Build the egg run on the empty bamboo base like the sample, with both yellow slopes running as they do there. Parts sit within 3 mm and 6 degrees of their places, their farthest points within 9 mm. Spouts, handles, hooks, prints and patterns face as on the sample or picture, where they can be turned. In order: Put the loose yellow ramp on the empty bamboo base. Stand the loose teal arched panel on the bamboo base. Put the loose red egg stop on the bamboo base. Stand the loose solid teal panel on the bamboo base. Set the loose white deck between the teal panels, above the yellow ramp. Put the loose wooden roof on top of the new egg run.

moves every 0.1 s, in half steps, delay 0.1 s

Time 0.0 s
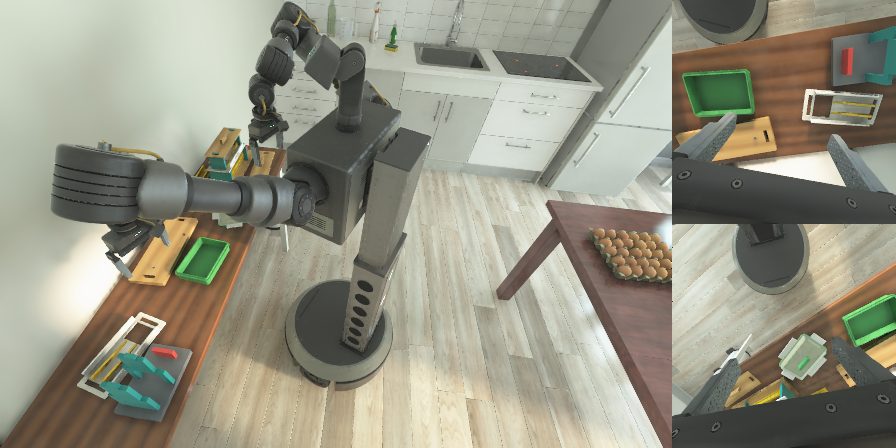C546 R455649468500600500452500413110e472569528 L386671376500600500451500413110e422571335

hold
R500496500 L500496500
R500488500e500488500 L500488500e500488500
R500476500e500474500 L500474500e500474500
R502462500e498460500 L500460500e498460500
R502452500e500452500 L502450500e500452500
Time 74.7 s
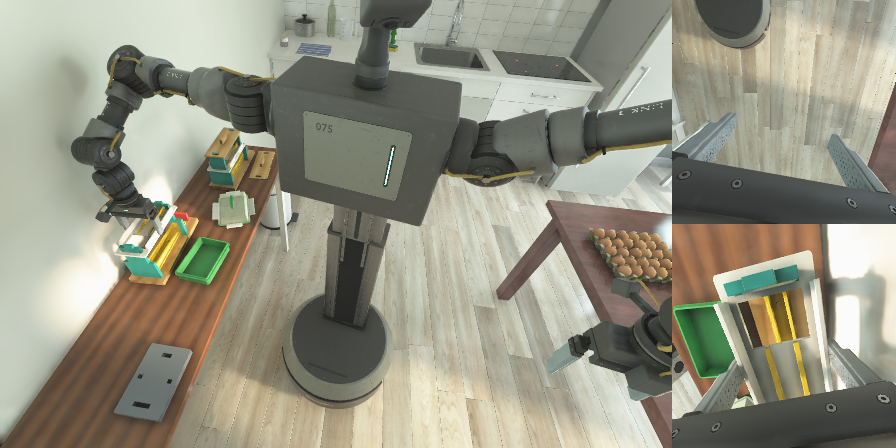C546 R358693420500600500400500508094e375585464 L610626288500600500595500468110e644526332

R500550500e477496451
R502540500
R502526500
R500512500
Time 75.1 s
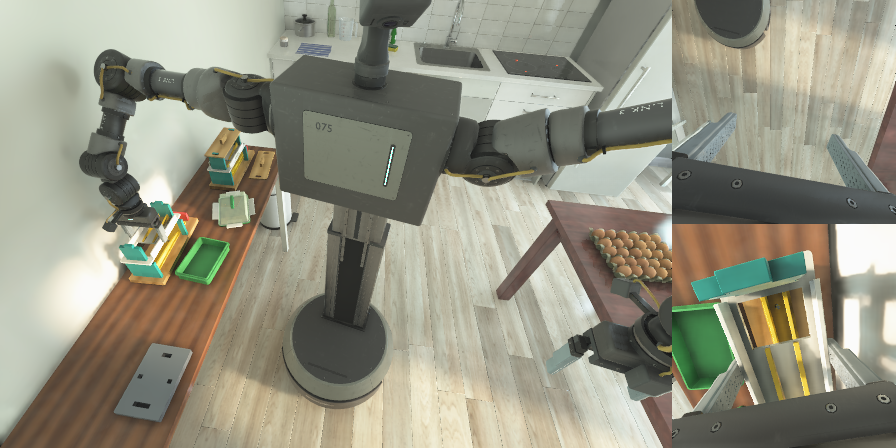C546 R358703420500600500400500508094e371584456 L609626288500600500595500468110e644526332

hold
hold
hold
hold
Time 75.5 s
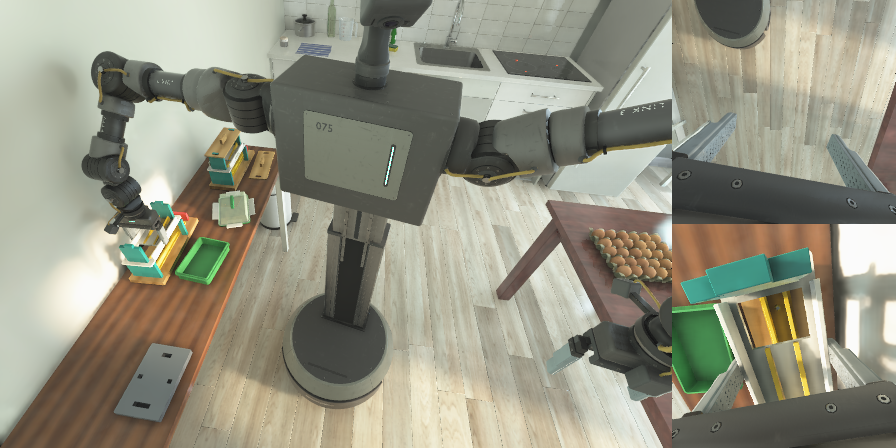C546 R358704420500600500400500508094e370585455 L610626288500600500595500468110e644526332

R500502500500500500510
hold
hold
hold
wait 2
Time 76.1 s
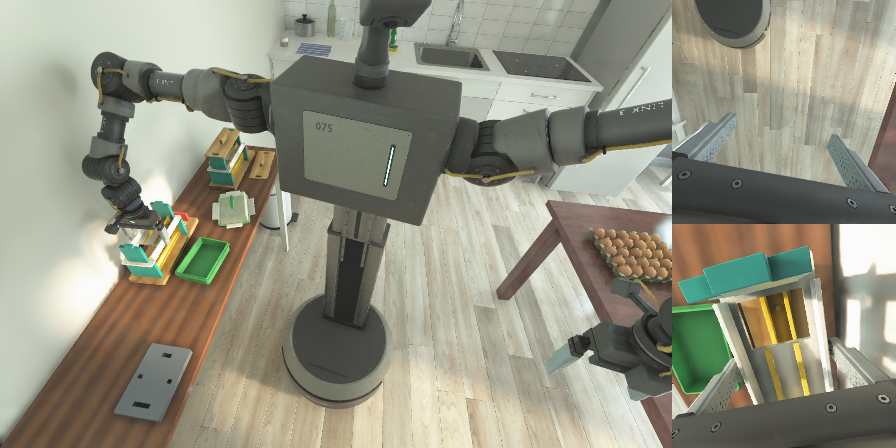C546 R358704420500600500400500508104e370585455 L609626288500600500595500468110e644526332

R500472500e504490517
R502450500500502500500e511480533
R508444503500514500500
R517458506500532500500
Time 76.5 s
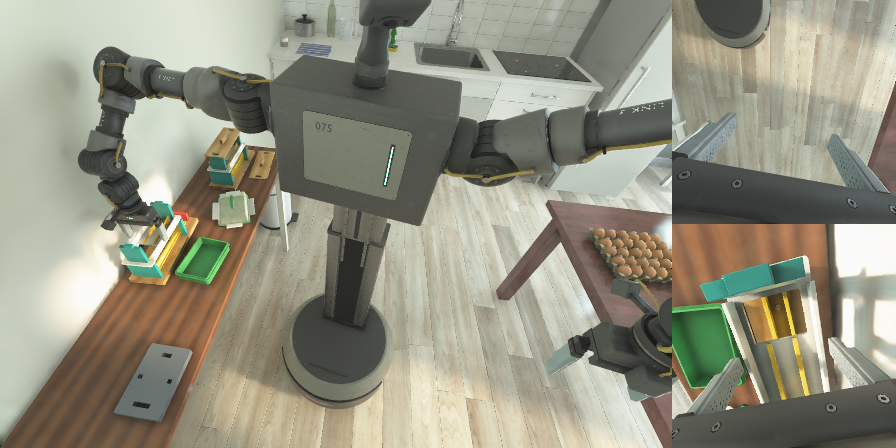C546 R358699420500600500400500509104e371583457 L609626288500600500595500468110e644526332

R529470509500556500500
R539478510500576500460
R545484513500590500460e516496534
R549488513500598500460e516502534
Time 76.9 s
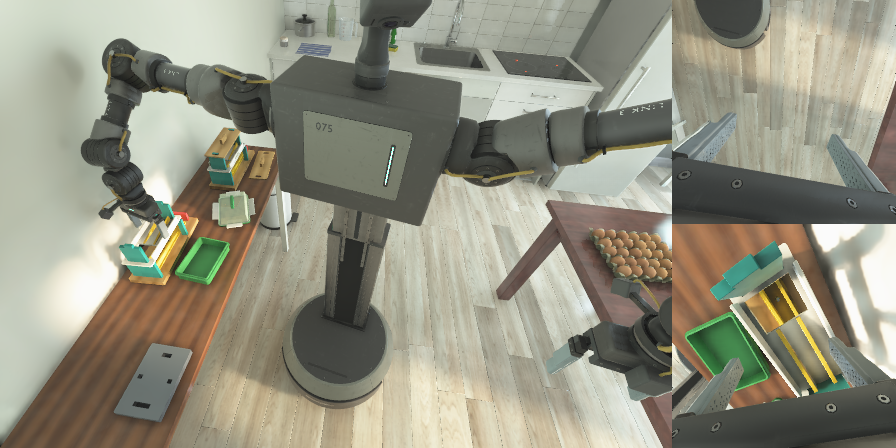C546 R364693421500600500411500546104e374580464 L610626288500600500595500468110e644526332

R550492517500600500460
R551494515500600498460
R551494515500600498466
R549496513500598500500e516502522
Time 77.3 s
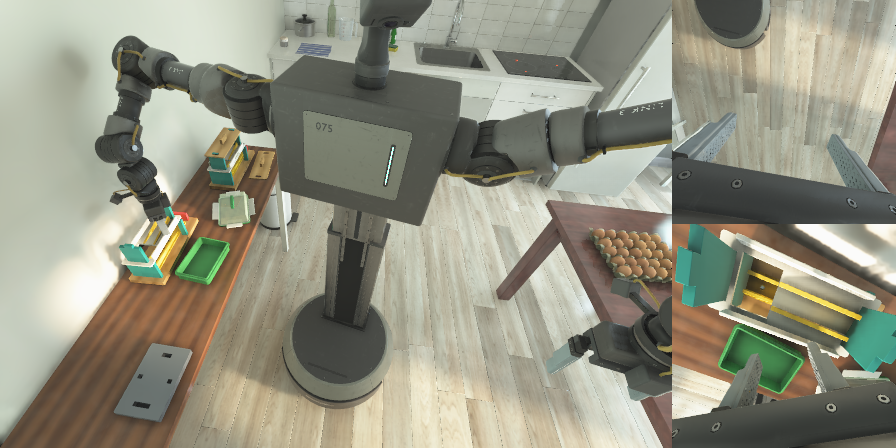C546 R373691424500600500457500590048e378580469 L610626288500600500595500468110e644526332

R549496513500594500500e514502522
R545498511500586500500e510504517
R535498510500568498500e507500511
R524500505500548500500e505504507
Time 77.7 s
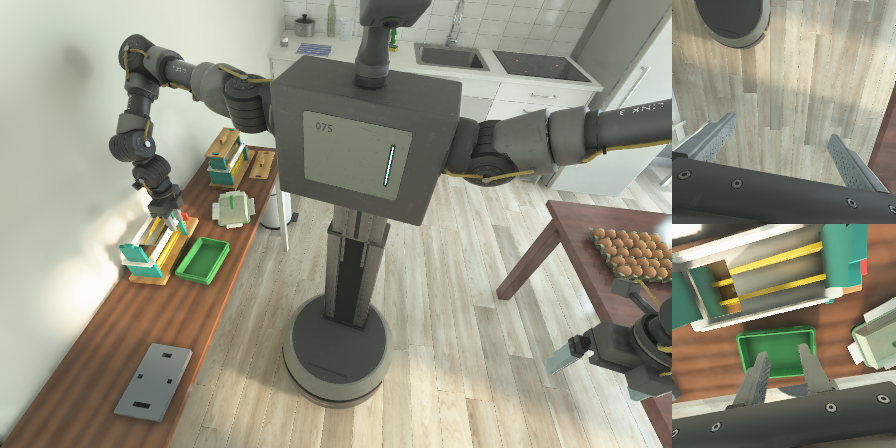C546 R382691427500600500515500599036e380580473 L610626288500600500595500468110e644526332

R512500501500526500500e502502504
hold
hold
hold
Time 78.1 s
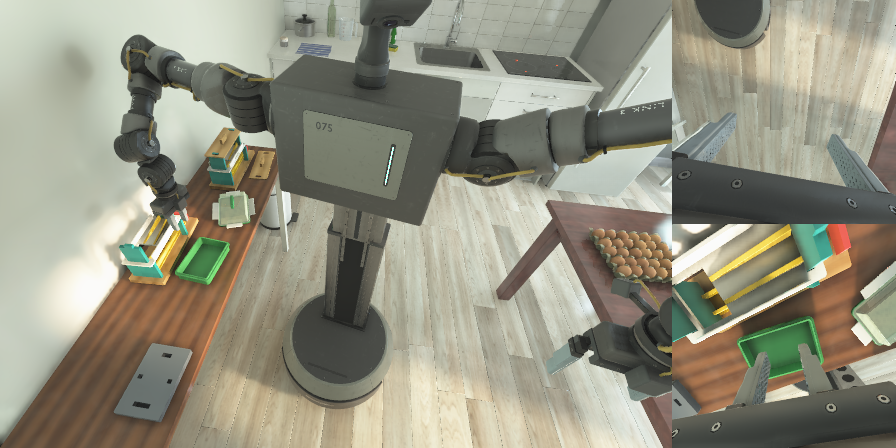C546 R384691427500600500531500595036e381581474 L610626288500600500595500468110e644526331

hold
B497500496
B488500485
B476501468
R503500510 L499496506 B463502450
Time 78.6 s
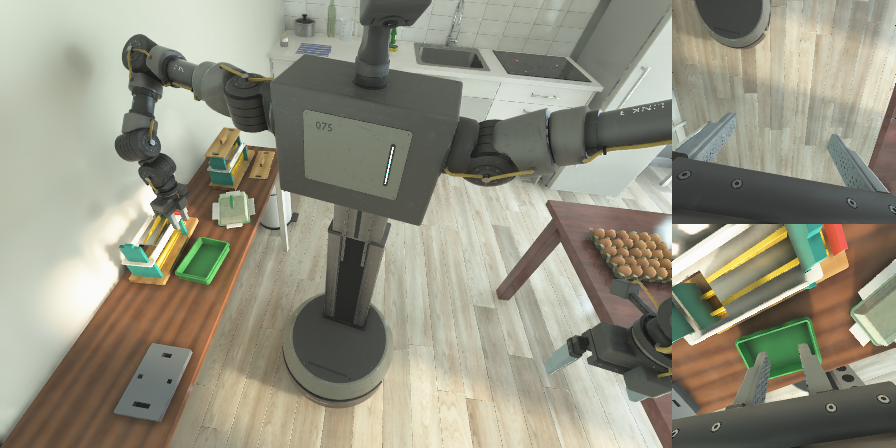C546 R385691430500600500531500595036e382581477 L608626288500600500594500467110e643526332

B453503437
R502500514 L499494512 B446503431
B443504427
B444504428
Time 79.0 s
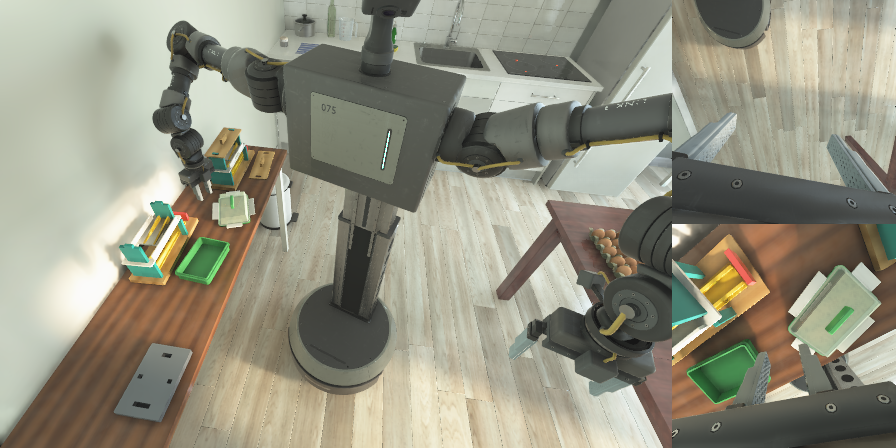C546 R396691470500600500547500589036e401581517 L593625293500600500588500452110e635526330

B450503435
B457502446
B466502457
R497500494 L499502494 B478501472
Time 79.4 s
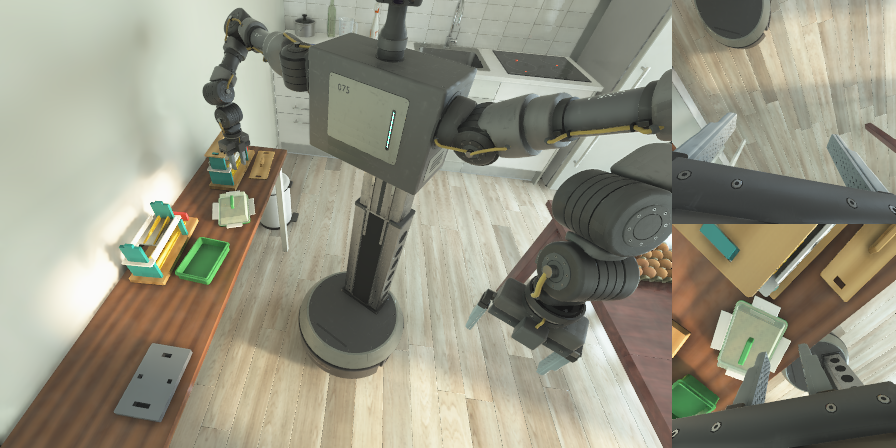C546 R418691513500600500562500578036e431581558 L578625303500600500577500437110e625526330

L500502496
R495500491
hold
hold
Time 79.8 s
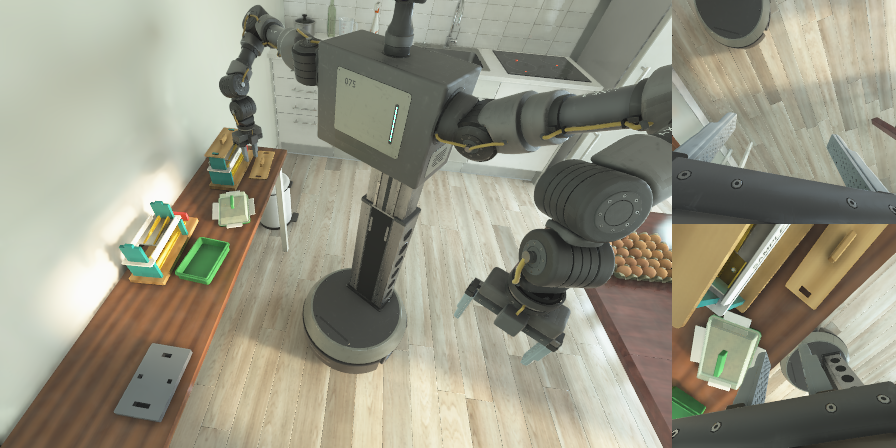C546 R424691524500600500566500575036e440581567 L575625306500600500574500433110e623526331

hold
hold
R502500504 L503496506
hold
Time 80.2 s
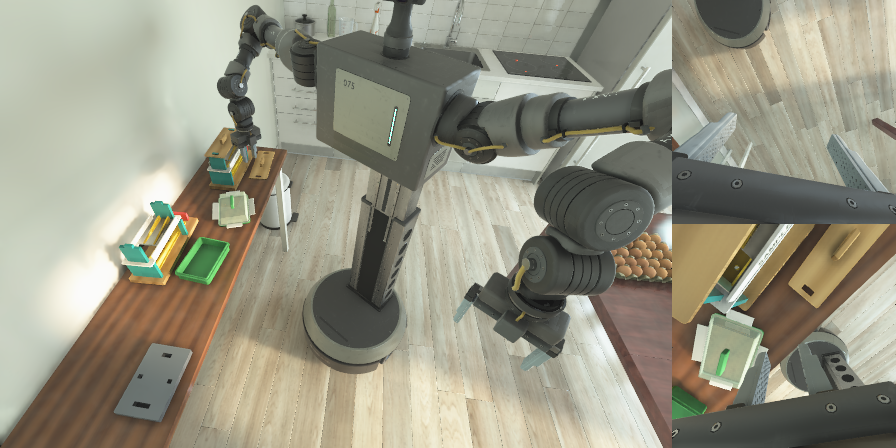C546 R424691523500600500566500575036e439581567 L574626305500600500574500433110e623526331

hold
hold
hold
R502504522500510500500
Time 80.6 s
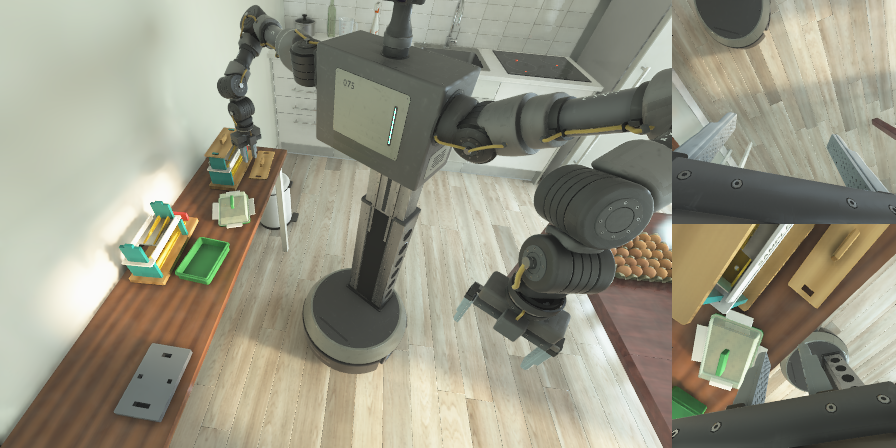C546 R424691523500600500566500575036e439581567 L574626305500600500574500433110e623526331

R503510547500522500500
R506518579500540500500
R509524604500554500500e575494536
R513532624500564500500e584504539
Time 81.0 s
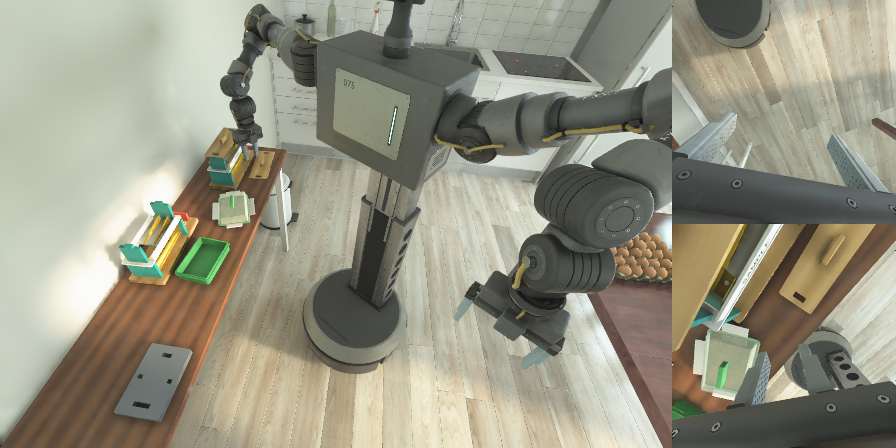C546 R424692530500600500575500566036e444580570 L574626305500600500574500433110e623526331

R516538632500570502500
R512550634500570502500
R505562625500566500500
R495578606500554500500e524560505
